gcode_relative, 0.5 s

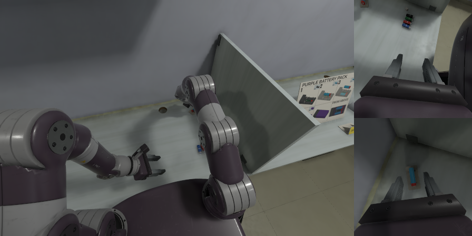R 613 -305 79, 28 -50 -82, -87 -50 0, 55. L 249 -4 154, 9 -70 -71, -99 -14 1, 54. Base. Camera 15 -20 773, 59 -16 -79, -26 -96 0

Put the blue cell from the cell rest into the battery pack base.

T1 G91 G1 X14.3 Y-14.1 Z-38.8 A0.4 B-0.6 C0.0 S37.6
T2 G91 G1 X0.0 Y-0.1 Z0.0
